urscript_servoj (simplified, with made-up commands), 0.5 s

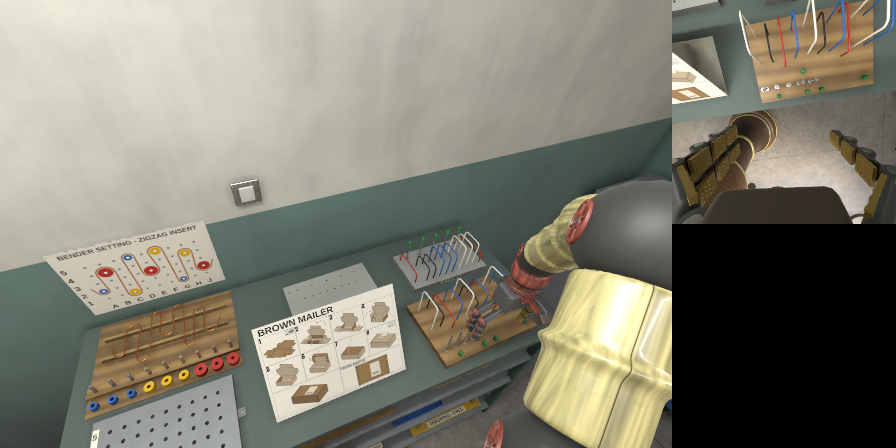R joints 46 10 31 101 0 39 -46, 386 -366 1118, 0 0 -100, 0 -100 0, 132. Torso joints 399. Base. Camera 57 162 1898, 72 -19 -67, -25 -97 0
servoj([0.7984, 0.1693, 0.5367, 1.7586, -0.0021, 0.6759, -0.7971])
rq_move(0)
set_torso([0.399])
set_base([0.000, 0.000, 0.0000])

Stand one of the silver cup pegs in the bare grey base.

servoj([0.7993, 0.1655, 0.5374, 1.7624, -0.0004, 0.6738, -0.7993])
set_base([0.036, -0.090, 0.1092])
